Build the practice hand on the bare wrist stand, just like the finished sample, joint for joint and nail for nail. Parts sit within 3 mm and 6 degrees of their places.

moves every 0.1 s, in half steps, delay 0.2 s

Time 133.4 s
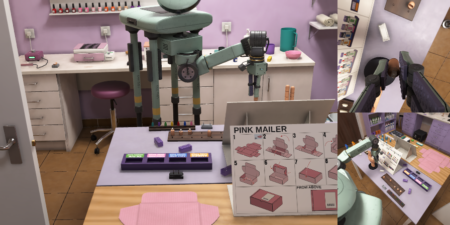C523 R593656675499600500469500595016e600622761

R579466492
R566474493499498498500
R545494495
R524512496
R509520496
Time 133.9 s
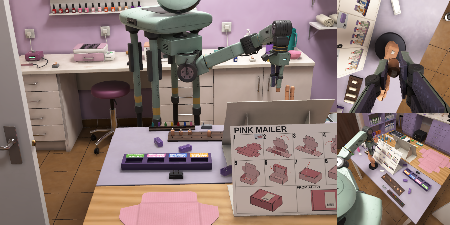C523 R615645672499600500468500595016e598619754

R502516499501500498500
R500508500
hold
R500502500
hold
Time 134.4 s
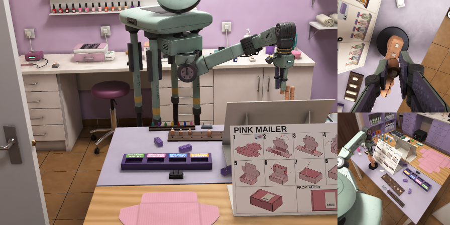C523 R619649672500600500468500595016e599620754

hold
hold
R498508499
R498518499
R500524500
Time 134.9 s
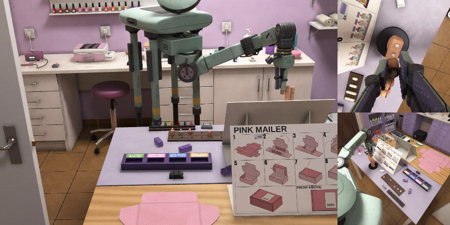C523 R618649672500600500468500595016e599620754

R500526500
R500526500
R502522501
R502518501
R500514500
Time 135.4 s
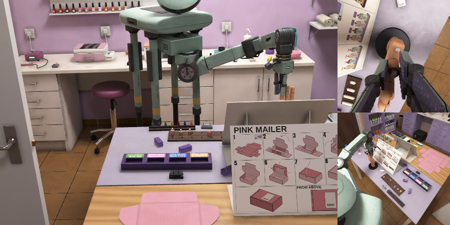C523 R618656672500600500468500595016e600623755

R498512499
R500510500
R500510500
R500510500
R500506500
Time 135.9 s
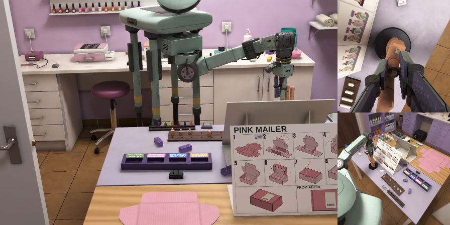C523 R618659672500600500468500595016e601625756

R500504500
hold
hold
hold
R500500500500500500510
hold
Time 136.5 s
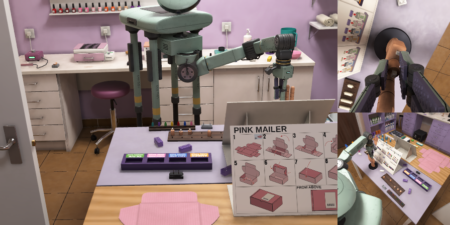C523 R618661672500600500468500595016e602626757

hold
hold
hold
hold
R500486500
R498470499
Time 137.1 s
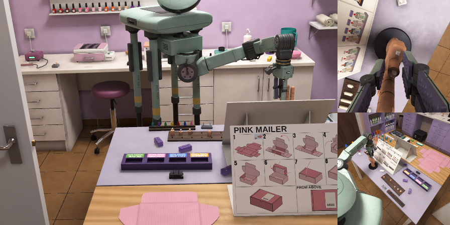C523 R618661672500600500468500595026e602626757

R487464501500502500500
R475470502
R450486501500506500500
R427504503500508500500
R408514505500510500500
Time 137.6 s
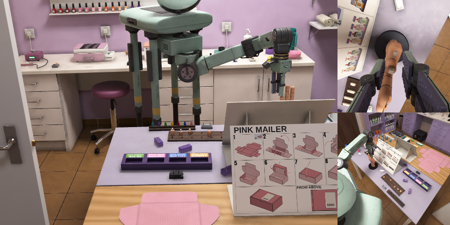C523 R614654672500600500469500595026e600623756

R397520506500512500500
R393522507501512502500e500496508
R395522507501512502500
R393522507499512502500
R391522506499512502500
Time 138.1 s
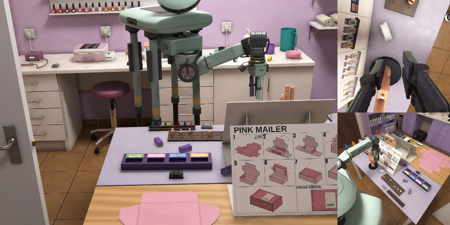C523 R588658674501600500479500598026e601622760

R393522505501514502500
R393520505501514502500
R393520505499512502500
R393522507499512502500
R393522505499512502500
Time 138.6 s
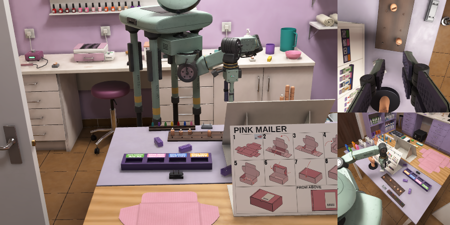C523 R559664676501600500491500600026e599621755

R391522504501512502500
R393524505501512502500e480508433
R397528506499512502500e481524425
R397534506499512502500e476520425
R401540505500512500500
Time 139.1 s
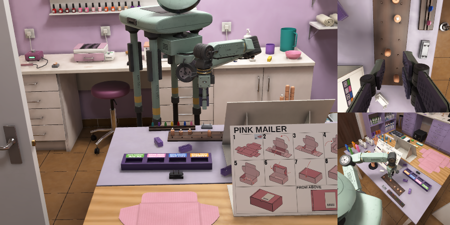C523 R530670677500600500503500600026e595620741

R412550504500512500500
R424558505499512502500
R448554503499508502500
R470546503499504502500
R488532499
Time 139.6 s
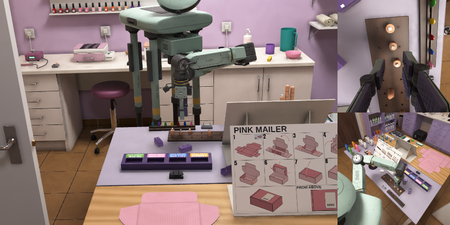C523 R507682679501600500513500599026e586623722

R498520499
hold
R502502501
hold
hold
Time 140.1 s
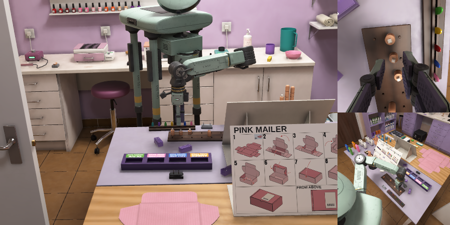C523 R503690679500600500515500599026e585626718

R501512498500492500500
R499524498500486500500
R499532498500488500500
R500536500
R499536502
R500532500
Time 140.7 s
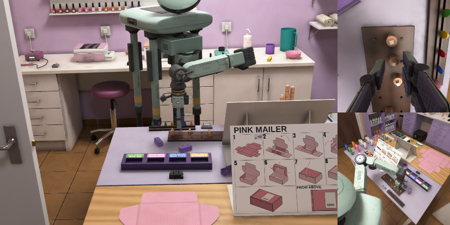C523 R503694678500600500507500600026e585627717

R500524500
R500514500
R500508500
hold
hold
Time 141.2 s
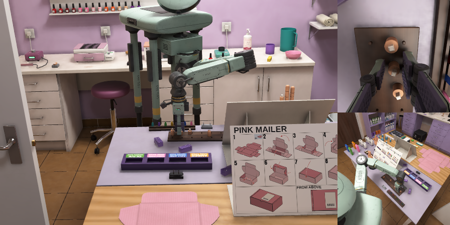C523 R503702679500600500507500600026e585630716

hold
R500500500500500500473
hold
hold
hold
hold
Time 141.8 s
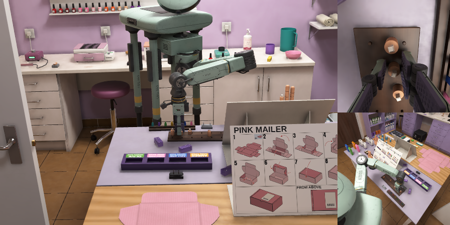C523 R503702679500600500507500600023e585630716

hold
hold
hold
hold
hold
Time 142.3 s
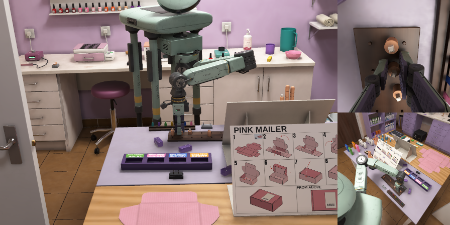C523 R503702679500600500507500600017e585630716

R500486500
R502468501
R515446500500498500500
R527428499500496500500
R542416499500494500500
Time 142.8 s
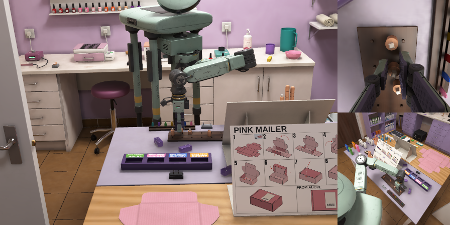C523 R504698679500600500507500600017e585629717

R552416497502494501500
R563420496502494501500
R574426495501492498500
R582438495501492498500
R588450494501494498500
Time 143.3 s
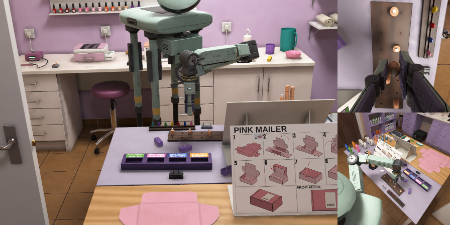C523 R516677678499600500502500600017e590622729

R597460494502494499500
R600466495501492498500
R599468495500492500500
R599470493500492500500
R601470493501494498500
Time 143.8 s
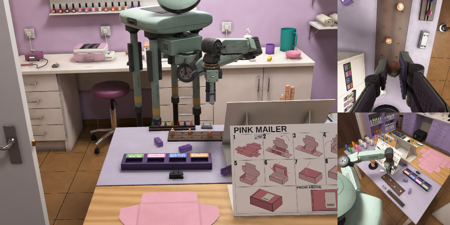C523 R543663676499600500494500600017e597622745

R600470495501494498500
R600470495501492498500
R603470494501492498500
R601470493501494498500
R601468493499494498500
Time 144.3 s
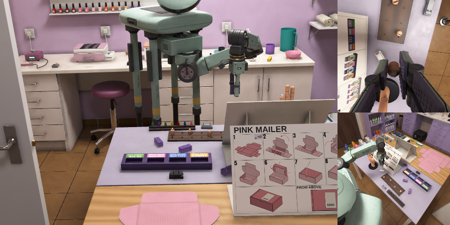C523 R568655675499600500488500599017e600623754

R599470495499492498500
R601468493501492498500
R599470493501494498500
R597472492499494498500
R588474494499494496500
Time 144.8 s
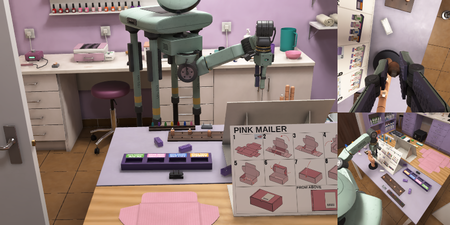C523 R598645673499600500481500598017e600622756

R574482495501494496500
R549498496501496498500
R528514497
R511518497
R502516499
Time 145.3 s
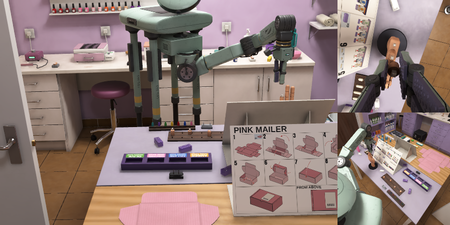C523 R618641672499600500477500597017e598620751

hold
R500504500
hold
hold
hold
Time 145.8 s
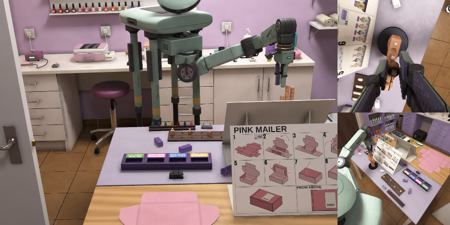C523 R618644672500600500477500597017e599621751

R501508498
R501516498
R501522498
R498526499e503500513
R500526500e500494515
R500522500e501496513
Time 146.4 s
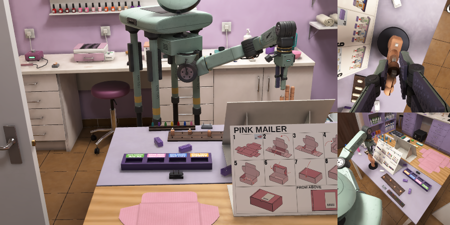C523 R618648672500600500477500597017e599623752

R500518500
R500514500
R502512501
R502510501
R500510500
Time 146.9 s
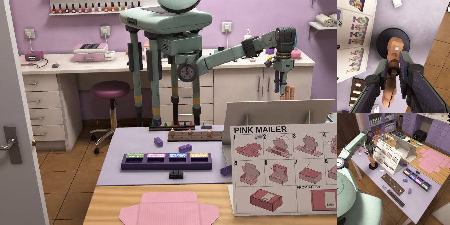C523 R618653672500600500477500597017e600623755

R500510500
R500508500
hold
R500502500
hold
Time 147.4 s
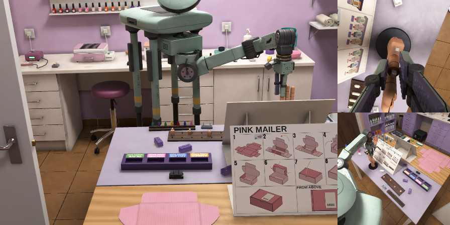C523 R618656672500600500477500597017e601624755

hold
hold
R500500500500500500510
hold
hold
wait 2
